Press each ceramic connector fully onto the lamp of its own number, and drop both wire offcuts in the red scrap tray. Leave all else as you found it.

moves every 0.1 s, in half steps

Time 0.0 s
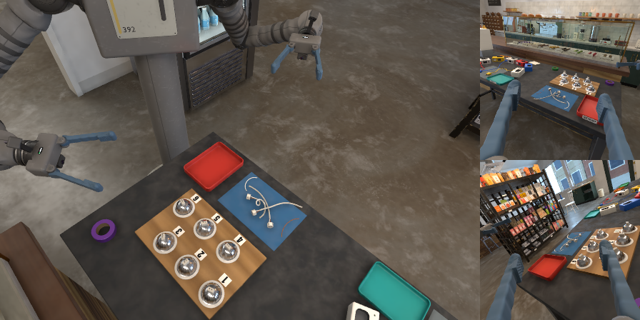C551 R429643360600507497495525403124e310639425 L551628437472510405405509529124e512660546

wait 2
L497494495499502504500
L494488485496504507500e511502493
L491478476491506514500e519504487
L486468464487508519500e526506483
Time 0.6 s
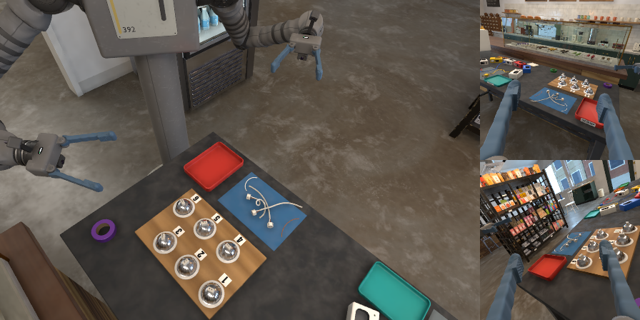C551 R429643360600507497495525403124e310639425 L550626436470507405405506531124e513660546

L483456455485512527500e535508476
L477446446483516534500e544508468
L474434439480520542500e553508460
L472426432480524550500e559508454
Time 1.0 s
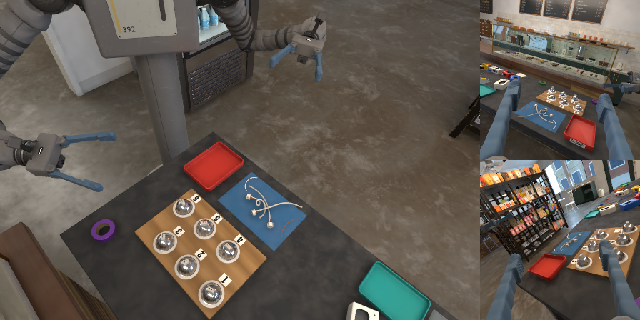C551 R429643360600507497495525403124e310639425 L547619428463494408408494538124e519661541

L469418427481528557500e565506448
L470412423485532565500e572502441
L470410419491536573500e578498435
L472410413497540579500e583492432
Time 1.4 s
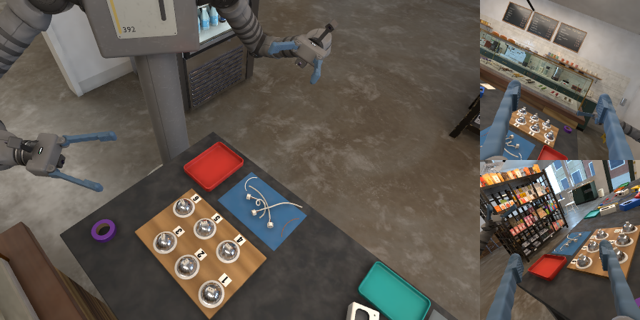C551 R429643360600507497495525403124e310639425 L542606416453472416421469554124e531661533

L475414408504544585500e585486427
L478422398513546590500e588478423
L483434389524548594500e590470422
L487452378536548598500e591460420
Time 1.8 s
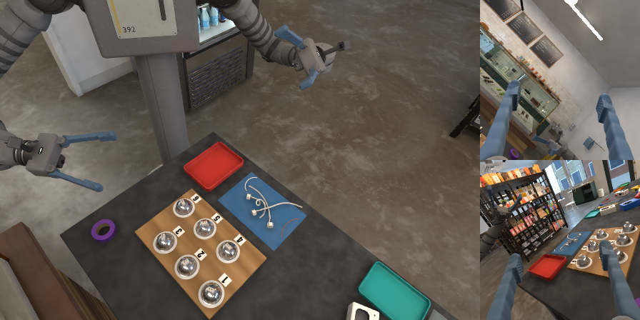C551 R429643360600507497495525403124e310639425 L539593401451453426459438567124e545659521

L491474367548548600500e590450422
L497500354560544601500e588442423
L504530346568538600500e585434427
L517556346574528596500e575434430
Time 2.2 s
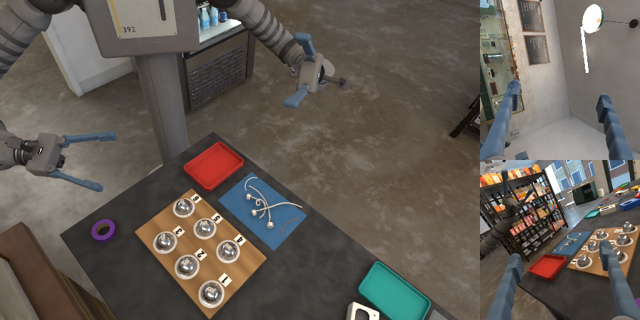C551 R429643360600507497495525403124e310639425 L538590380459449425515414550124e559651508

L534572351572514589500e561442434
L551576363565500578500e540460435
L558572374557490569500e522480433
L555570383550484558500e506496428
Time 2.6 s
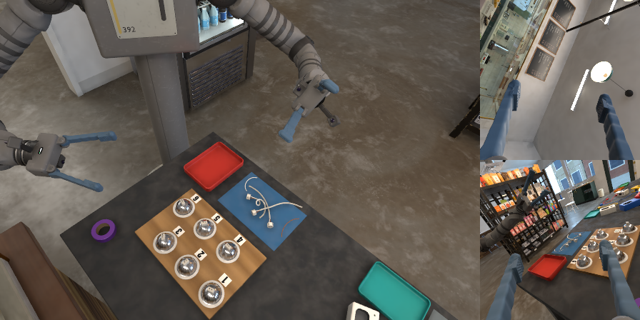C551 R429643360600507497495525403124e310639425 L544600358474463411556419518124e566644497

L540570389549486550500e498506423
L517574396549490543500e491508419
L490580400552500540500e490506415
L458586404555510537500e487504410
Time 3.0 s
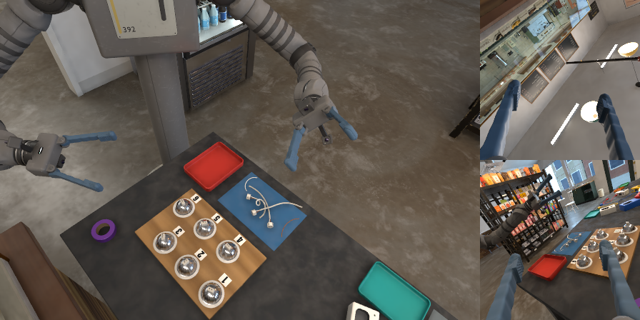C551 R429643360600507497495525403124e310639425 L549611342487481403574433503124e566644486

L428582418555518531500e487500412
L407578432555526524500e487494412
L391578446557532519500e489486412
L388584462559538513500e492476415
